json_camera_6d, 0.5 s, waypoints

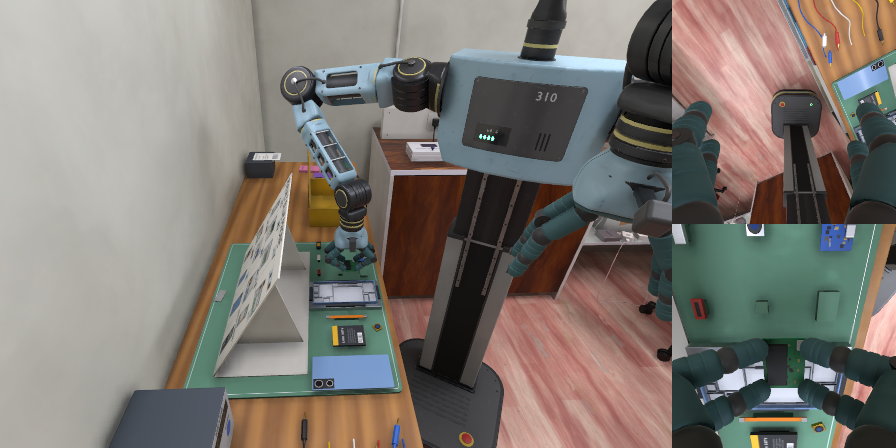R 36 117 969, -1 84 54, 100 -2 5, 20, tips 19 -18 109, 19 18 109, -19 18 109, -19 -18 109. L 262 53 379, -1 84 54, -89 -26 38, 112, tips 19 66 131, 19 -66 131, -19 -66 131, -19 66 131. Base. Camera 676, 2 -84 -54
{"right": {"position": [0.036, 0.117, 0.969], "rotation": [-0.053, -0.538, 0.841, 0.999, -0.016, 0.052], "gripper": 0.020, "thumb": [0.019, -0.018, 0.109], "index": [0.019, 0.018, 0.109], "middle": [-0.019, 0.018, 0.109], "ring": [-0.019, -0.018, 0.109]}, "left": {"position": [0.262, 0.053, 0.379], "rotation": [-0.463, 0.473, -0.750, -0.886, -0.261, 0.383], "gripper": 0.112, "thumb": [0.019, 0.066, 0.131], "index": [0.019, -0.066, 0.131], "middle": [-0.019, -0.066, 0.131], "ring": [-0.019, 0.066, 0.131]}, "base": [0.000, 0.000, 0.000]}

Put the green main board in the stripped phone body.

{"right": {"position": [-0.025, 0.169, 0.942], "rotation": [-0.054, -0.536, 0.842, 0.998, -0.016, 0.054], "gripper": 0.005, "thumb": [0.019, -0.015, 0.107], "index": [0.019, 0.013, 0.106], "middle": [-0.019, 0.013, 0.106], "ring": [-0.019, -0.013, 0.106]}, "left": {"position": [0.261, 0.054, 0.378], "rotation": [-0.463, 0.473, -0.750, -0.886, -0.261, 0.383], "gripper": 0.112, "thumb": [0.019, 0.066, 0.131], "index": [0.019, -0.066, 0.131], "middle": [-0.019, -0.066, 0.131], "ring": [-0.019, 0.066, 0.131]}, "base": [0.000, 0.000, 0.000]}
